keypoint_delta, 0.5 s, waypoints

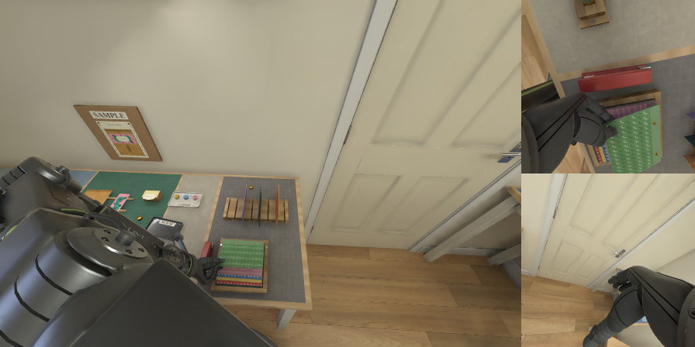R 527 196 -1, 0 100 0, 54 0 84, 81, tips 13 -10 103, 18 89 104, 3 90 105, -11 90 102, -24 88 86. L -129 677 246, 84 37 41, 28 -92 26, 0, tips 13 -37 103, 20 -45 105, 6 -44 105, -9 -36 47, -18 -35 43. Base. Head 33 46. Camera 739, 0 72 69, 100 0 0

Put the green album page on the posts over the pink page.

R500500500 L500499503501504497501504495t503464474i494524486m497520485r500501500l501501501 B500500500
